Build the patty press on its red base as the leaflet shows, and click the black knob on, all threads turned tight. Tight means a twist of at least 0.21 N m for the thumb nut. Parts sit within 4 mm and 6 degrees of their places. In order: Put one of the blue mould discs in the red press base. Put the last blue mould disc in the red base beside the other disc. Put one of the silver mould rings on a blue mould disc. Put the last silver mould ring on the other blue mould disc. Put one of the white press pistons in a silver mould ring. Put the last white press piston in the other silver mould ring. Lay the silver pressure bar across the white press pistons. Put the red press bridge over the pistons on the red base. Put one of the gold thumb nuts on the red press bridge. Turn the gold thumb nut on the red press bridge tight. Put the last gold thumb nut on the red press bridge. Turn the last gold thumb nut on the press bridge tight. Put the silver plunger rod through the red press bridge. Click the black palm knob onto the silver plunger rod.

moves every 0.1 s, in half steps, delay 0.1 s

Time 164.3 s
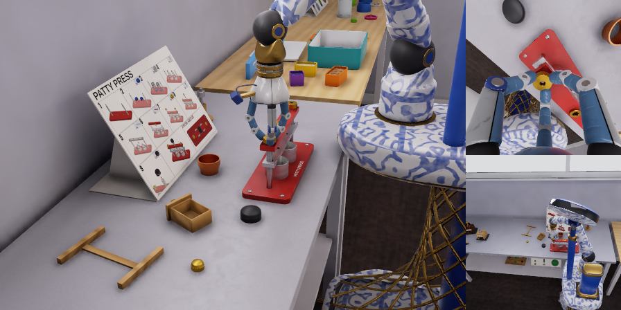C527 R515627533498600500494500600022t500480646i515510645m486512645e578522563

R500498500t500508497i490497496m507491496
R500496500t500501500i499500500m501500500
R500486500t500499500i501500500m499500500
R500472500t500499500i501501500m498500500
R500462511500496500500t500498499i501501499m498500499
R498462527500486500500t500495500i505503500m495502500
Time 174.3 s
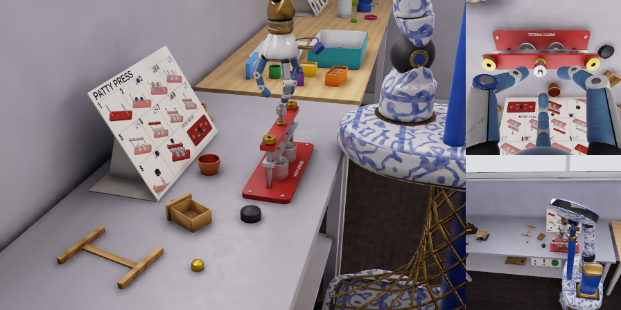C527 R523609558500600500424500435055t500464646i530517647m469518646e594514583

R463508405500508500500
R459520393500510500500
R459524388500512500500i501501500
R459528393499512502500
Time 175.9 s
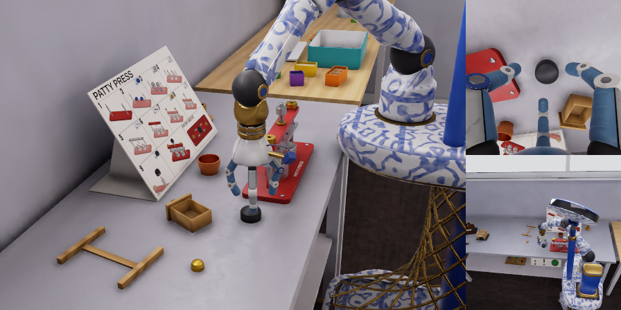C527 R504651506500600501410501456074t500455646i539522647m461522646e554545553

R502500501
hold
R498506499t500504500i496498500m504498500
R492524499t500510500i491495500m509495500
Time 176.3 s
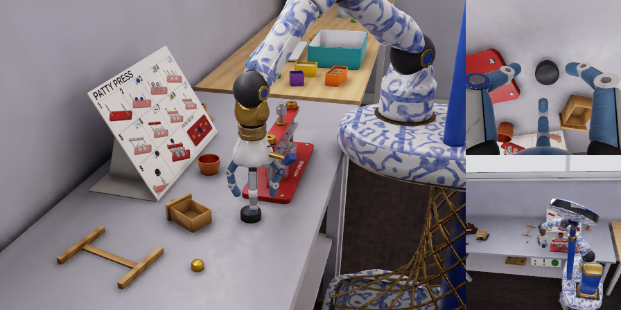C527 R504651506500600500410500456074t500455646i539522647m461522646e554545553

R488540497t500512500i489494500m510494500
R491542496t500512500i489494500m510494500
R496534498t500512500i489494500m510494500
R500520500t500508500i493496500m507496500
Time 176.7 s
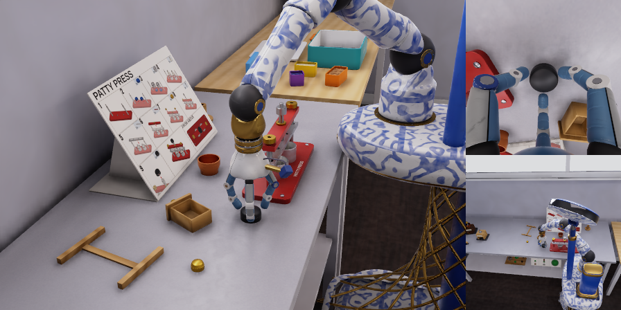C527 R502659505500600501410501456047t500469646i528516647m472516646e551549551

R500508500t500503499i495497498m504498499
R500508500t500506497i490495496m509495496
Rt500510496i486492494m514493494
Ri487493495
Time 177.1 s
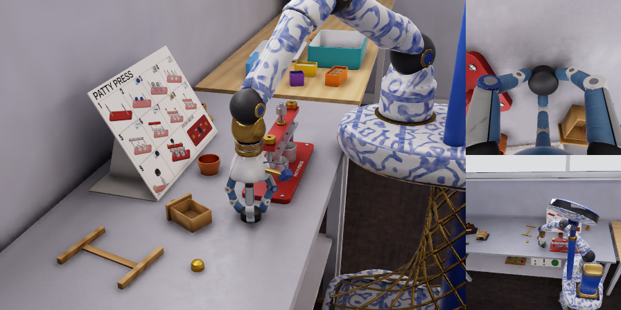C527 R502660505500600500410500456041t500472646i525514646m474514646e550551550

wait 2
R499486502
R499462502
R502424505498496499500
R506398513498492499500
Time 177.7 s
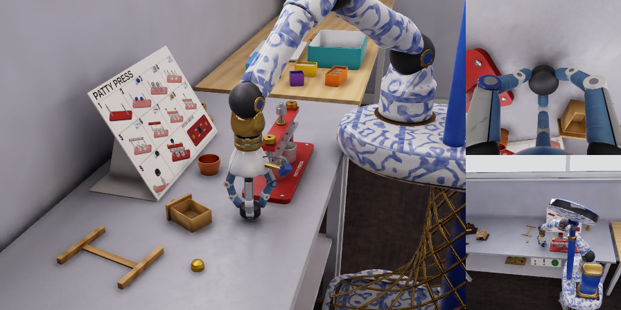C527 R502655505500600500410500456041t500472646i525514646m475514646e551549551

R509386525500490500500
R513386538500490500500
R521390554501488498500
R529396572501488498500
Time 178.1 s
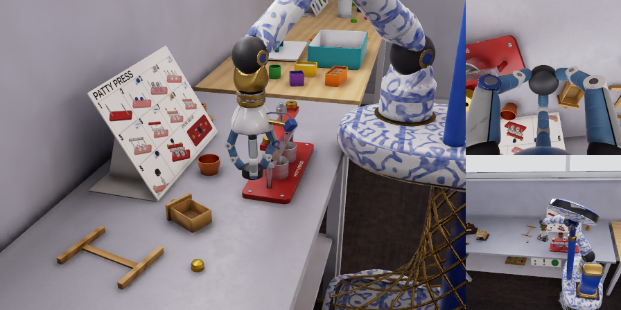C527 R504635510499600499413499450041t500472646i525514646m475514646e559536559

R534412587501488498500
R537426595501488498500
R540440605503488499500
R544448610503488499500
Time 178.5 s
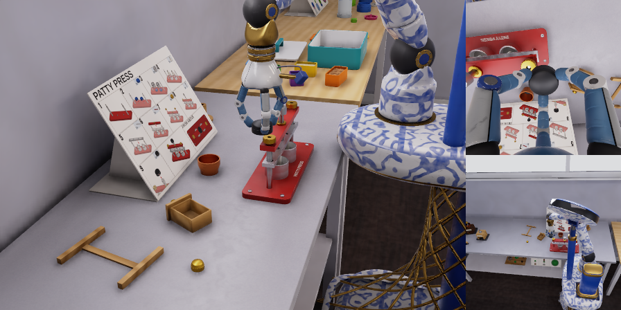C527 R511614530500600499419499442041t500472646i525514646m475514646e572523572

R545452613501488498500
R543456608501490498500
R536472592501492498500
R529490572501494498500
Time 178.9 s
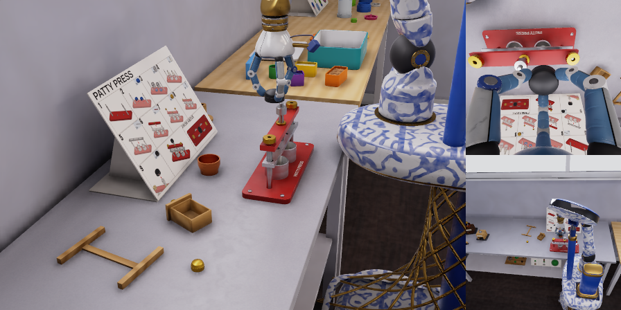C527 R520605553499600499423499436041t500472646i525514646m475514646e590515581

R517510544
R509522521503498499500
R501518507i487494495m512492495
hold
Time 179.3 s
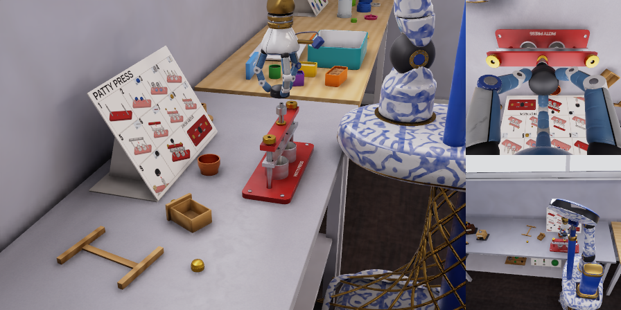C527 R524608561500600500425500434041t500472646i525514646m475514646e596514583

hold
hold
Rt500511496i485492494m515492494
R503504499t500514494i482490492m518490492
R504508500502500501500t500515494i481490491m519489492
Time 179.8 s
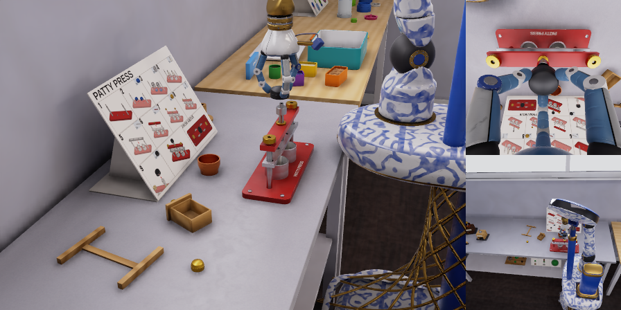C527 R523608561500600500425500434041t500472646i524514646m474514646e595514583

R504510500
R504510500
R504510502
R502510501
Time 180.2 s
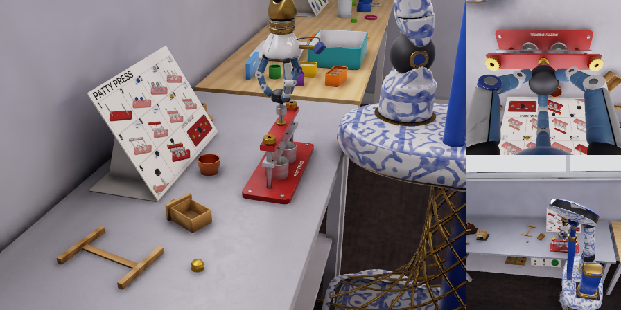C527 R524610561500600501425500434040t500473646i524514646m474514646e595514583

R500510500
R500512500
R500512500
R500510500
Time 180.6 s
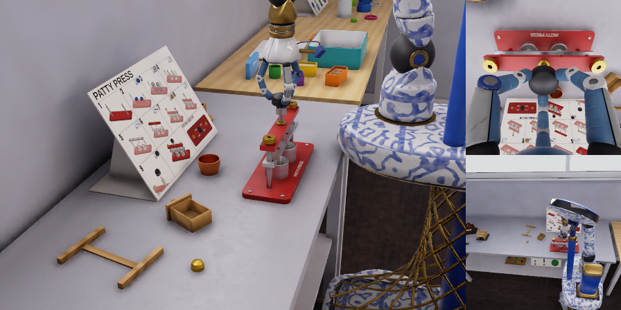C527 R524613561500600501425500434040t500473646i524514646m474514646e594514583

R500508500
R500506500
R500502500499500502500
hold
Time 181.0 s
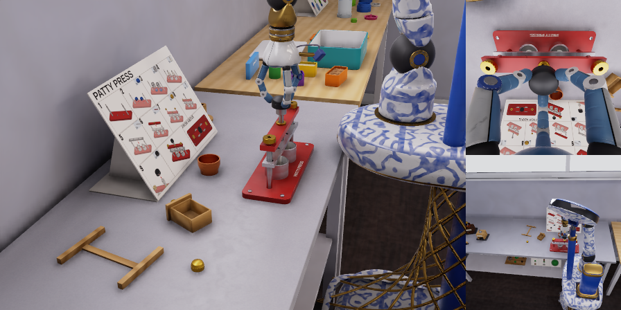C527 R524614561500600501425500434040t500473646i524514646m474514646e593514583

hold
hold
R500504500
R500510500
R501512503
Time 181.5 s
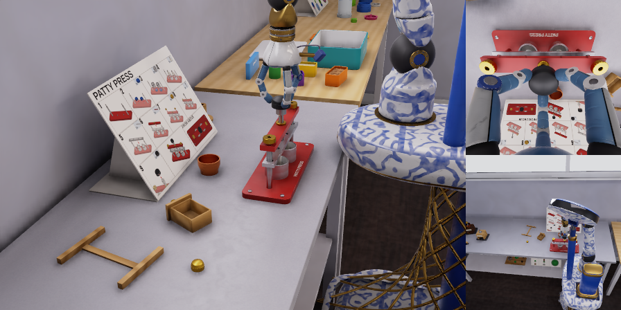C527 R524615560499600500425499434040t500473646i524514646m474514646e593514583

R499516502i482489492m520490491
R500520500
R500524500
R500528500
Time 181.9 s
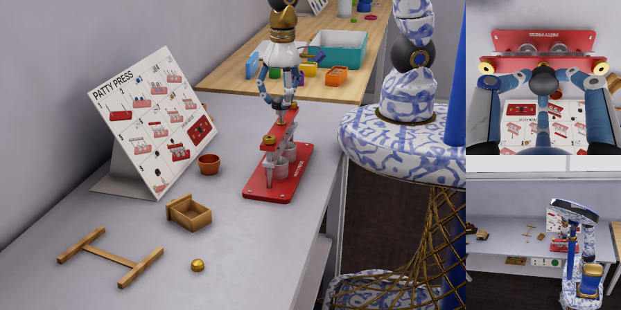C527 R524615560498600500425499434040t500473645i524514645m474514645e593514583

R498500499
R500498500
hold
hold
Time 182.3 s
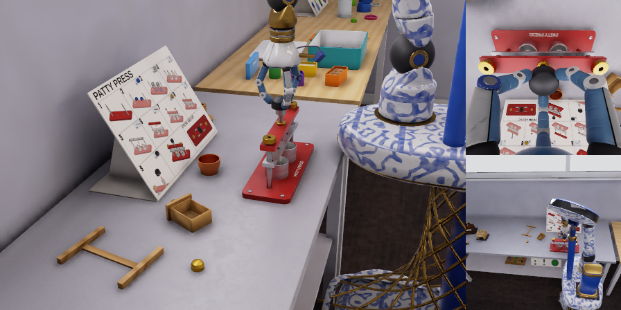C527 R524615560499600500425499434040t500473645i525514646m475515645e593514583

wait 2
R499504502t500510497i486493495m513492495
R499506502t500503499i496498499m504498499
Rt500499500i501500500m499500500
R500504500t500499500i501501500m499501500
R500488500t500498500i501501500m499501500
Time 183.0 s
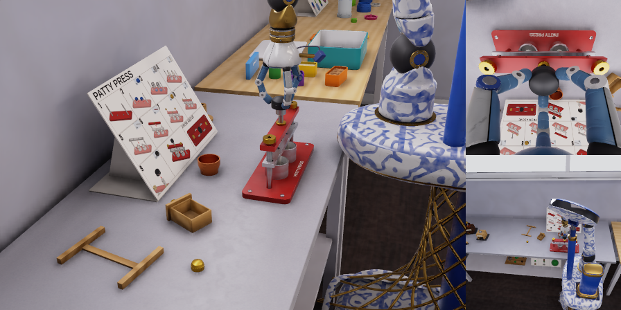C527 R524615561499600500425499434043t500471645i526514646m473515645e593514583

R502468501t500498500i502501500m498501500
R504444502t500493500i506503500m495503500
R510426502501500498500t500487501i511506501m489506501
R524414505t500483501i514509501m486508501
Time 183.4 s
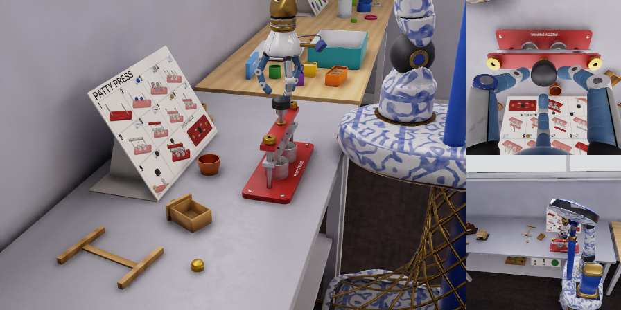C527 R525607561499600500425499434053t500466646i530516646m470517646e597514583

R537410511t500484501i514509501m486508501
R540422512499500497500m491505500
R535442510t500495500
R523472507
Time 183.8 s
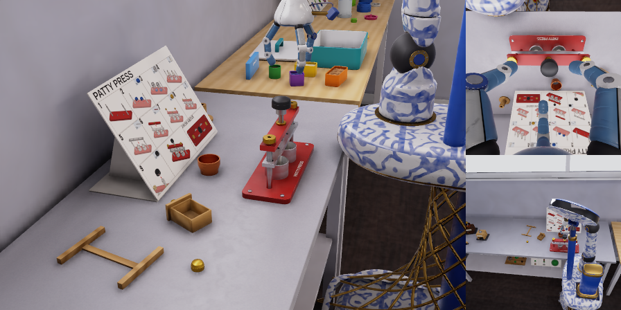C527 R532590563499600500425500434087t500449647i545526647m455526647e608512583

R516494504t500499500
R508502501
hold
R500500500
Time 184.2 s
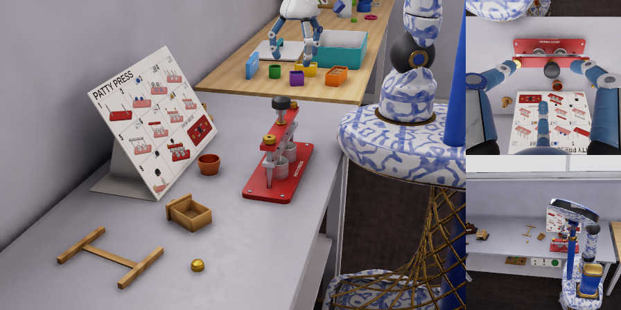C527 R535588564500600500425500434089t500447647i546526647m454526647e613512583

hold
hold
hold
hold
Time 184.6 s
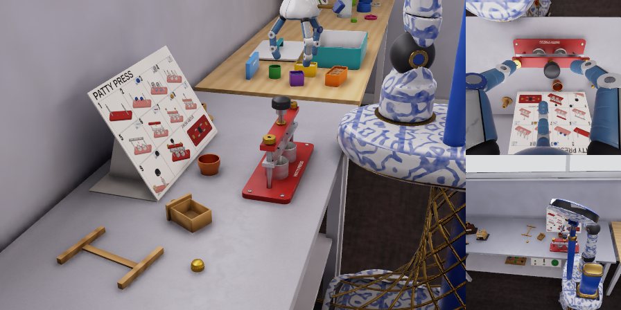C527 R535588564500600500425500434089t500447647i546526647m454526647e612512583

hold
hold
hold
hold
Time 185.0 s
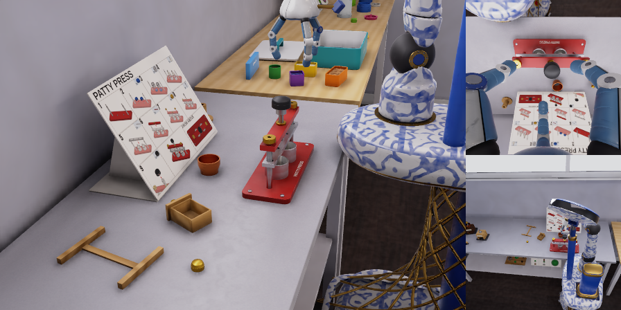C527 R535588564500600500425500434089t500447647i546526647m454526647e612512583

done
